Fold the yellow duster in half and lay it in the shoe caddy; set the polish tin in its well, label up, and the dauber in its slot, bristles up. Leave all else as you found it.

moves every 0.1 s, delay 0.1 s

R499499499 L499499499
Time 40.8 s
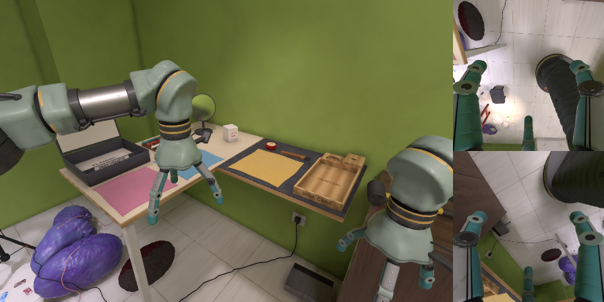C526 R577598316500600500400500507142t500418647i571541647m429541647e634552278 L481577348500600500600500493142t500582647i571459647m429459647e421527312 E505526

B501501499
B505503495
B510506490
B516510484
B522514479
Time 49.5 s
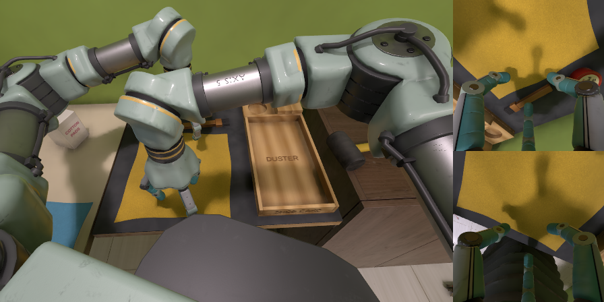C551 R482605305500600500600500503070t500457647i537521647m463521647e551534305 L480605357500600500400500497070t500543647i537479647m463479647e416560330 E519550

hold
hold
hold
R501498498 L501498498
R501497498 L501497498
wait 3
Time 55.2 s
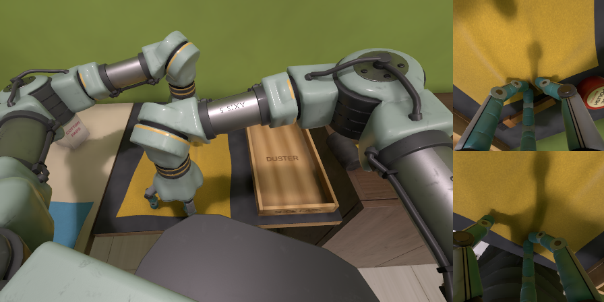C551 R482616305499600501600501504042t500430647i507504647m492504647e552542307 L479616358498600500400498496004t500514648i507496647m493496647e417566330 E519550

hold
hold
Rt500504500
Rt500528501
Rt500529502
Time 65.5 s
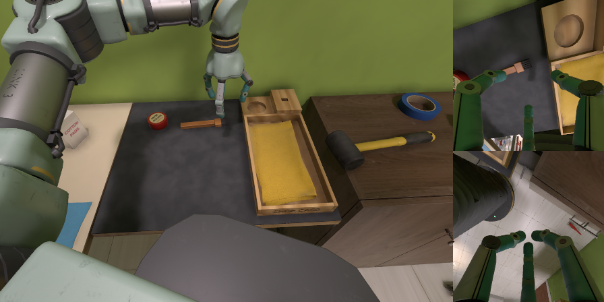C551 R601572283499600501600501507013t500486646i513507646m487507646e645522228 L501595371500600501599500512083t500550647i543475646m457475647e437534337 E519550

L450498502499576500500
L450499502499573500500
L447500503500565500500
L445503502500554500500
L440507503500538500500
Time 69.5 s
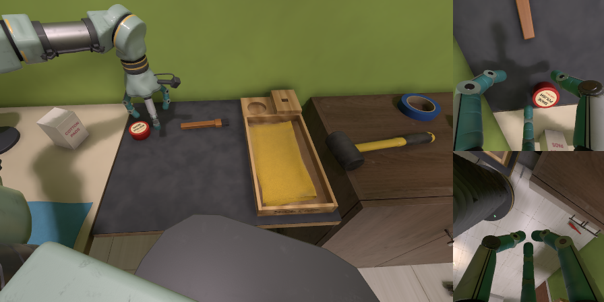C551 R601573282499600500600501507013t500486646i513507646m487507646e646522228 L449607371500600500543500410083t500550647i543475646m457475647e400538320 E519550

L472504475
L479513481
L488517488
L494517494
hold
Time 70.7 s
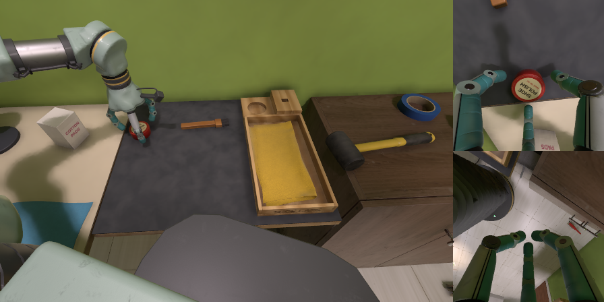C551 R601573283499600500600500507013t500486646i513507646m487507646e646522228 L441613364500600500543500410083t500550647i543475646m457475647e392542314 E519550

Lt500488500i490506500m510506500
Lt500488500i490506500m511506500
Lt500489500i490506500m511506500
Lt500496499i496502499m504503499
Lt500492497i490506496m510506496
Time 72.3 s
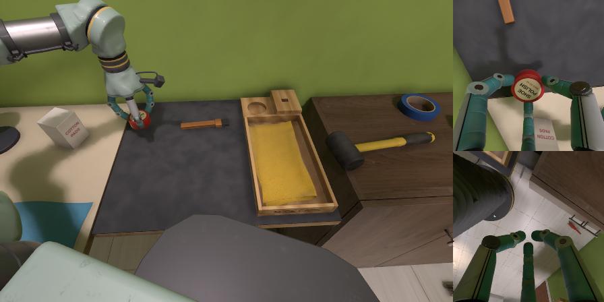C551 R601573283499600500600500507013t500486646i513507646m487507646e646522228 L444602364500600500543500410051t500533646i530483646m471483646e393537315 E519550

hold
L509497502
L521496505
L542493511
L559492516
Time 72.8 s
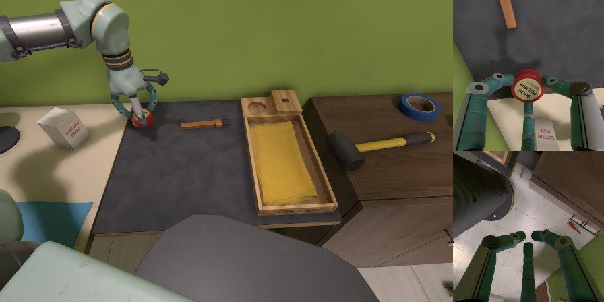C551 R601572283500600500600500507013t500486646i513507646m487507646e646522228 L449601366500600500543500410051t500533646i530483646m471483646e397536318 E519550

L574491520
L583491522
L587493523500499500500
L589495523
L588497523
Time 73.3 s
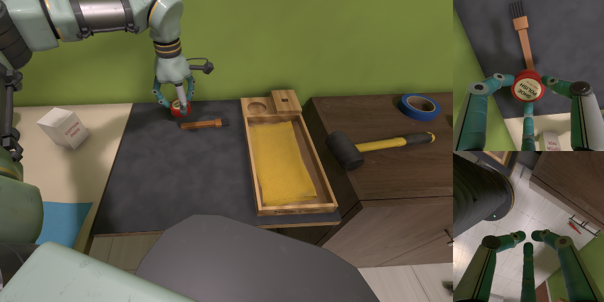C551 R601573283500600500600500507013t500486646i513507646m487507646e646522228 L479599375500600499544499410051t500533646i530483646m471483646e423533333 E519550

L588498523501500500500
L588499523
L587499523
L581503521
L571507518
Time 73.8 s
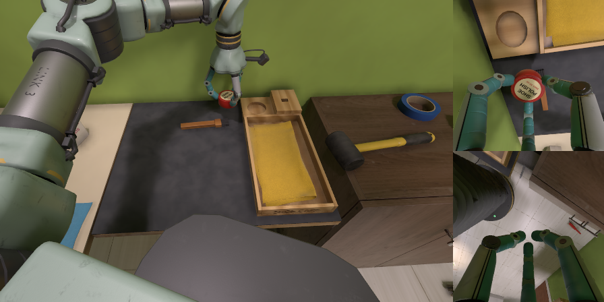C551 R601573282500600500600500507013t500486646i513507646m487507646e645522228 L509599384499600499544500410051t500533646i530483646m471483646e451534339 E519550

L554514514
L538518510
L523518506
L513515503i481513492m519510492
L506509501
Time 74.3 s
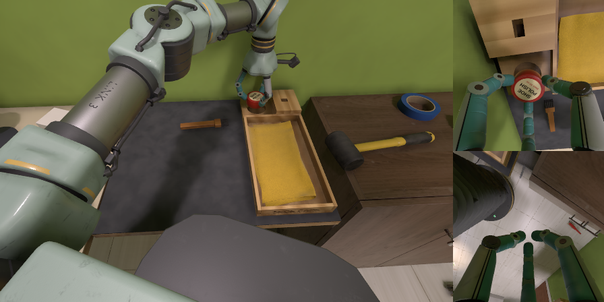C551 R601573282499600500600501507013t500486646i513507646m487507646e645522228 L529605389499600500544500410051t500533646i530483646m471483646e481541337 E519550

hold
hold
hold
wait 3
L497499498
hold
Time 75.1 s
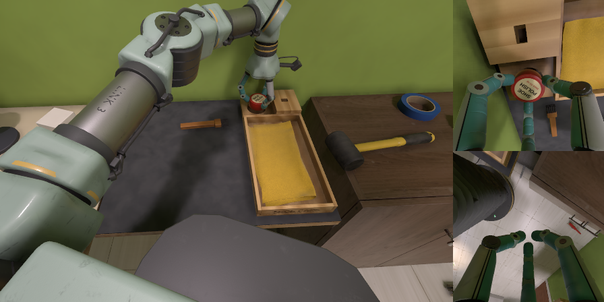C551 R601573282499600500600501507013t500486646i513507646m487507646e645522228 L530606390500600500544500410051t500533646i530483646m472483646e482543337 E519550

Li480511492m518510493
hold
hold
L497499497
L497501497
L496503496
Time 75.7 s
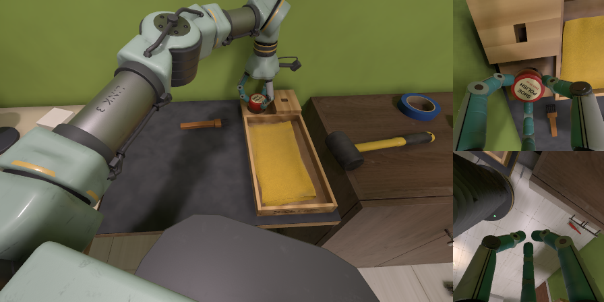C551 R601573282499600500600501507013t500486646i513507646m487507646e645522228 L529607389500600500544500410051t500533646i530483646m472483646e481542337 E519550

L496506496500500499500
L496508497
L497510497
L498509498
L498508498
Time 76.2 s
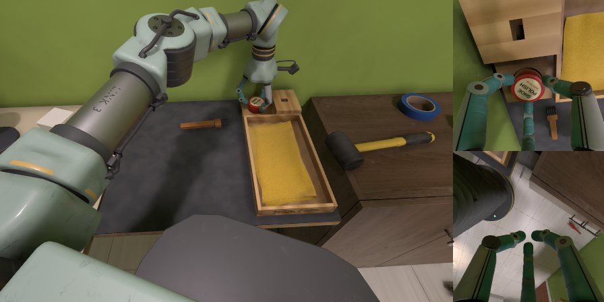C551 R601573282499600500600501507013t500486646i513507646m487507646e645522228 L529610389500600500544500410051t500533646i530483646m472483646e479544338 E519550

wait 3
Lt500489497i484509495m514508495
Lt500496499i495503499m505503499
Lt500501500i501500500m499500500
Lt500502500i502499500m498499500
Lt500503500i502499500m498498500
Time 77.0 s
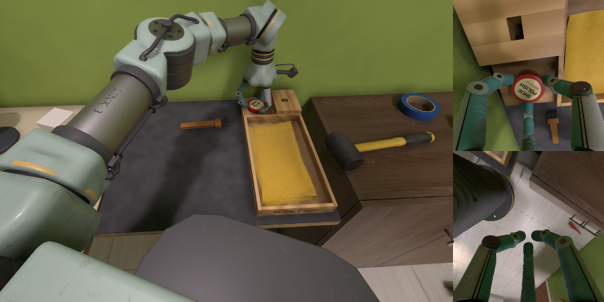C551 R601573282499600500600501507013t500486646i513507646m487507646e645522228 L529611389500600500544500410055t500535646i532482646m470483646e479545338 E519550

Lt500504500i503498500m497498500
Lt500506500i505497500m494497500
Li505497500m493496500
Li504497500m494497500
Li502499500m495497500
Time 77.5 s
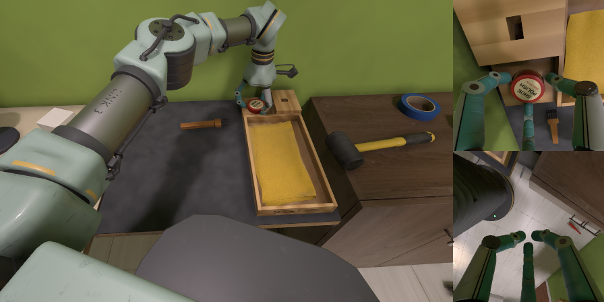C551 R601573282499600500600501507013t500486646i513507646m487507646e645522228 L529612389500600500544500410068t500541646i537479646m464479646e479545338 E519550

Lm497498501
L499498499m498499501
L499496499i499500500
L499490499m500500501
L497482498t500501500m501501500
L491473496500502500500m502501500
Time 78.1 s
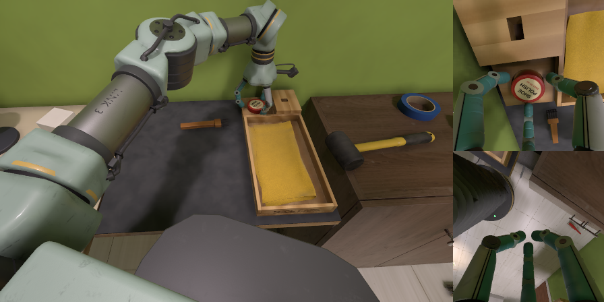C551 R601573282499600500600501507013t500486646i513507646m487507646e645522228 L529610389500600500544500410070t500541646i537478646m461478647e480544338 E519550

L481469493499504501500
L464472488498508502500m502501500
L448479484497511503500
L437490481496514504500
L433500480496515504500
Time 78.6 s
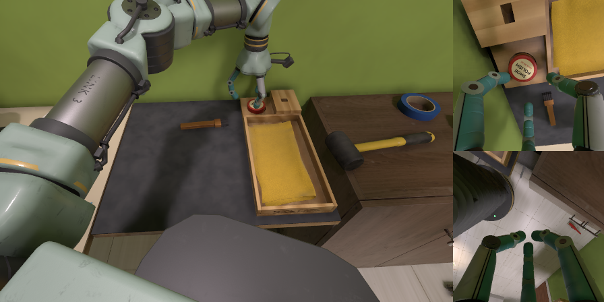C551 R601573282499600500600501507013t500486646i513507646m487507646e645522228 L518601386498600499536499407069t500542646i537478646m463479647e464535339 E519550

L435510480495515505500
L439517481496514504500
L449518483496512504500
L460516487497509503500
L474510491
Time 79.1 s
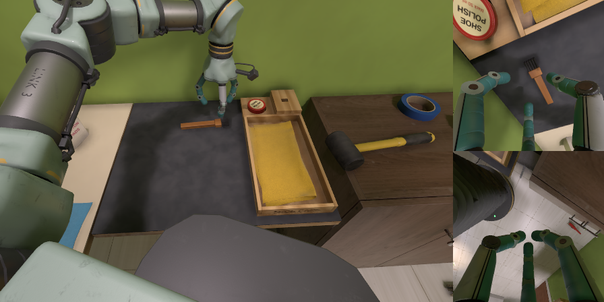C551 R601573282499600500600501507013t500486646i513507646m487507646e646522228 L495605378492600494518496402068t500542646i537478646m464479647e443535339 E519550

hold
hold
hold
hold
hold
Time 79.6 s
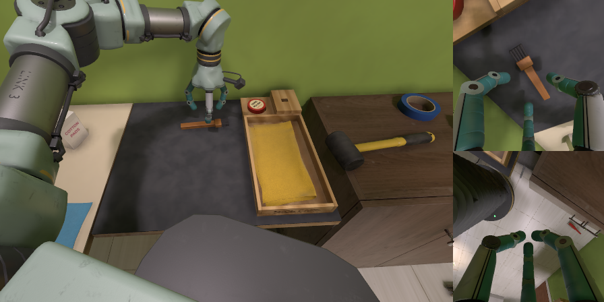C551 R601573282499600500600501507013t500486646i513507646m487507646e645522228 L490608377490599493515495401068t500542646i537478646m464479647e441535338 E519550

hold
L500498500
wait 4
Lt500496501i490506502m511506501
Li493505503m508504503
Lt500496500i492505503m508504503
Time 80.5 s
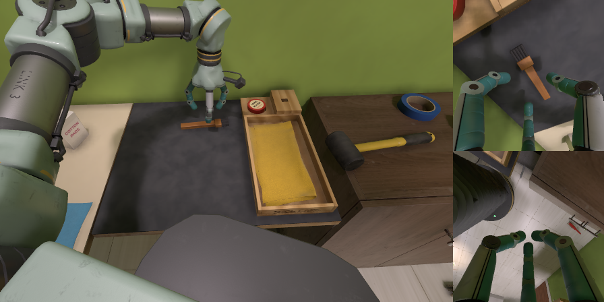C551 R601573282499600500600501507013t500486646i513507646m487507646e645522228 L491607377490599493515495401061t500540647i533481647m468481648e441535338 E519550

Li492505502m509505502
Li490506501m511507500
Li488507499m513508498
Li487507498m514508497
Li487507497m511506497
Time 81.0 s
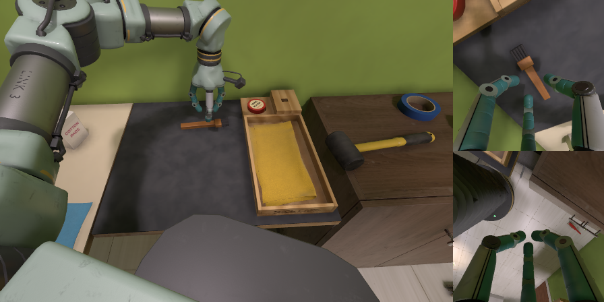C551 R601573282499600500600501507013t500486646i513507646m487507646e645522228 L491607377490599493515495401037t500537646i519489650m483490649e441535338 E519550

Lm507504498
hold
hold
L500503499
L500508499
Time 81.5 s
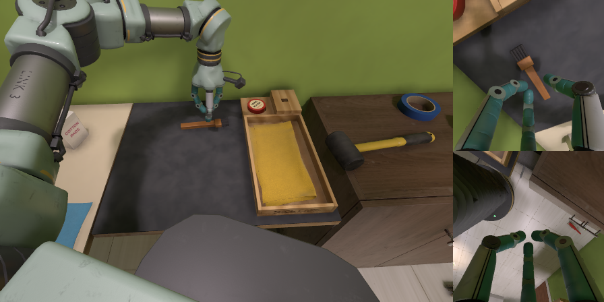C551 R601573282499600500600501507013t500486646i513507646m487507646e645522228 L491607377490599493515495401022t500537646i509495647m491495647e441535338 E519550

L500516499
L500521499
L500522498
L500518498500501500500
L500511499
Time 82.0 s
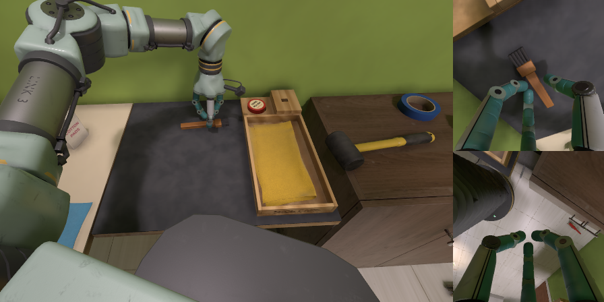C551 R601573282499600500600501507013t500486646i513507646m487507646e645522228 L491615377490599493515495401022t500537646i508495647m491495647e442540339 E519550

hold
L499501499
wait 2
Lt500491501i501500500
Lt500494502
Lt500493502
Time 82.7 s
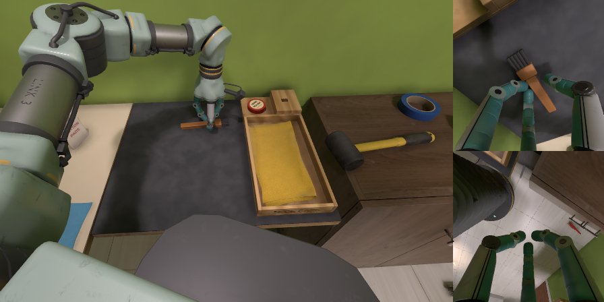C551 R601573282499600500600501507013t500486646i513507646m487507646e645522228 L491616377490599493514495401019t500533647i508495647m491495647e442540339 E519550

Lt500491500
Lt500489499
Lt500489498
Lt500486496i501501500
Lt500484494i501502500m499503499
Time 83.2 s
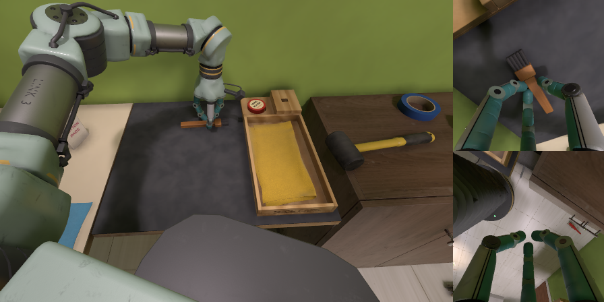C551 R601573282499600500600501507013t500486646i513507646m487507646e645522228 L491616377490599493514495401014t500524648i509494647m492493647e442540339 E519550

Lt500483493i500504500m499506499
Lt500483492i500506499m499509498
Li500508499m500509498
Lt500483492m501510497
hold
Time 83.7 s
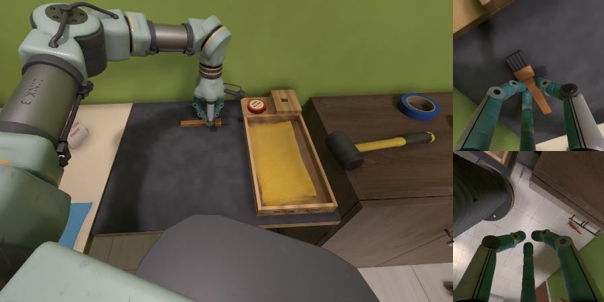C551 R601573283499600500600501507013t500486646i513507646m487507646e645522228 L491616377490599493514495401013t500521648i509493647m492492647e442540339 E519550

hold
L499488498501500486500t500496498m500502500
L498476496503500471500t500495497
L499463495505498456500t500494497
L500456493507495448500t500490496
L504454493507491444500m499503500
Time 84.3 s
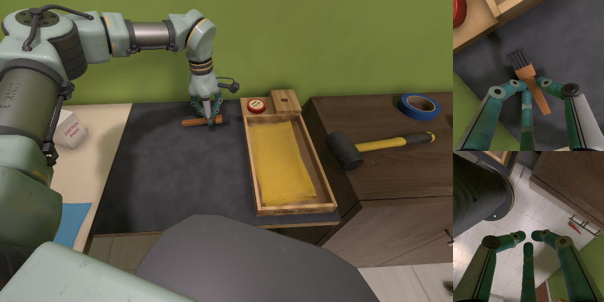C551 R601573282499600500600501507013t500486646i513507646m487507646e645522228 L492610376519598496513494401014t500523648i510494648m492492647e421544334 E519550

L509453494507487442500i498505499
L515454495505483442500
L520456496502479443500
L525459497498476444500
L528463498495474448500
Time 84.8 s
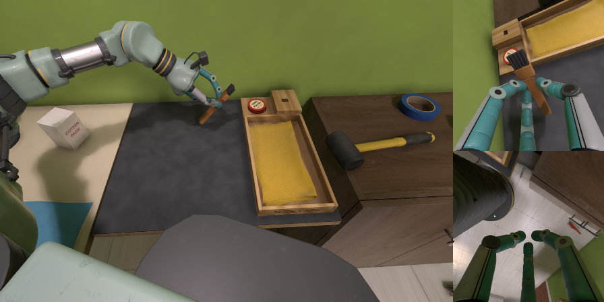C551 R601572283499600500600501507013t500486646i513507646m487507646e646522228 L499592375579560514526487404014t500522647i509493648m492491647e398560319 E519550

L527470499494477457500
L523478499493481467500
L521483499493485475500
L521487498493488479500
L521486497493489481500
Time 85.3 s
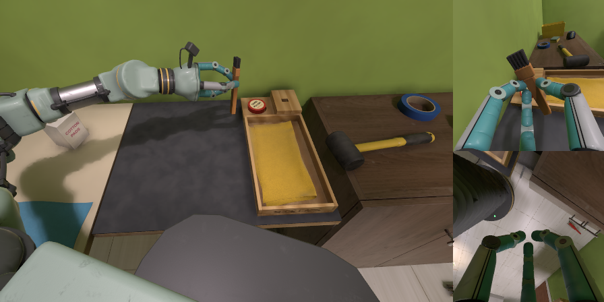C551 R601573283499600500600501507013t500486646i513507646m487507646e646522228 L509582376592518535540464416014t500522647i509493648m492491647e396567316 E519550

L523486498492487481500
L525486499490484481500
L527488502488481482500
L532490504486478484500
L537491506484476486500
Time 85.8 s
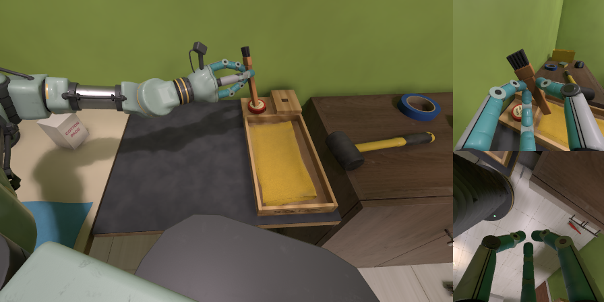C551 R601573283500600500600500507013t500486646i513507646m487507646e646522228 L519576376586500551542443429014t500522647i509493648m492491647e405556325 E519550

L542492507484474492500
L544495507486472499500
L543497508490472508500
L541501508494471515500
L538503509499471523500
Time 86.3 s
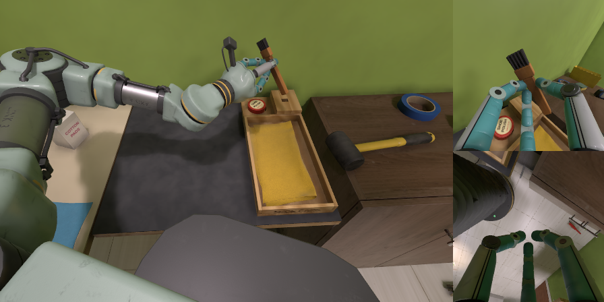C551 R601573283499600500600500507013t500486646i513507646m487507646e646522228 L534574380564506577557430458014t500522647i509493648m492491647e431554337 E519550

L535506509503471529500
L530508509507471534500
L526509510510470537500
L522510510513469538500
L519511510515469538500
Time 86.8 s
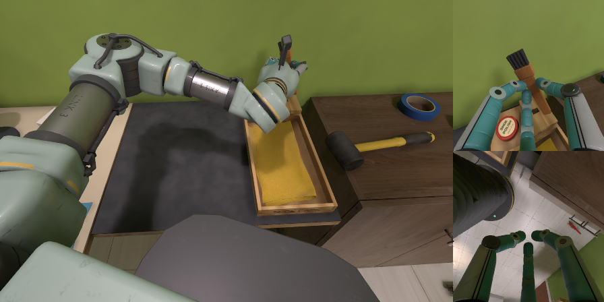C551 R601573282499600500600501507013t500486646i513507646m487507646e645522228 L545578385525518595591462484014t500522647i509493648m492491647e466553340 E519550

L513512506512476529500
L507514503508485518500
L501512500
L498509500
hold
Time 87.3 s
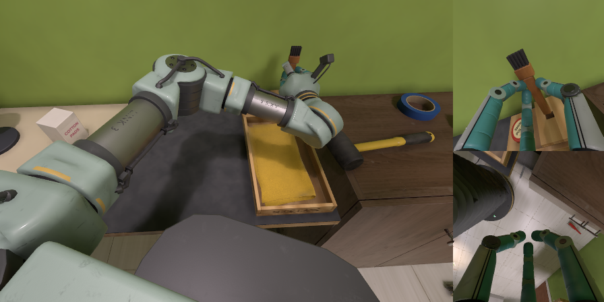C551 R601573282499600500600501507013t500486646i513507646m487507646e645522228 L548583388496509599600493505014t500522647i509493648m492491647e483560336 E519550

hold
hold
L499499499
hold
hold
